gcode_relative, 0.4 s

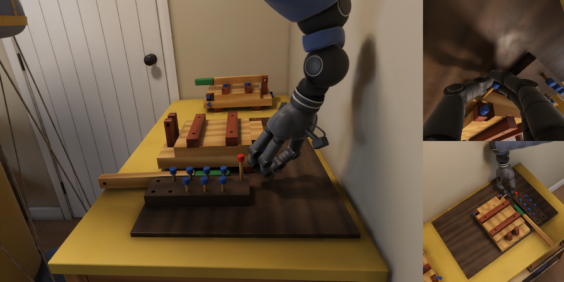R 812 -420 58, -30 29 -91, -92 -33 20, 0, tips 0 -12 176, 15 1 175, -15 20 179. Base. Camera 605 -980 394, 12 91 -40, 98 -17 -8

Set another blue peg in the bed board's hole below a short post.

G91 G1 X3.1 Y-3.3 Z9.8 A0.0 B0.0 C0.0 S33.9
M100 (thumb) 0.0 -19.3 0.2
M100 (index) 0.0 23.7 3.1
M100 (middle) 0.0 18.4 -0.6
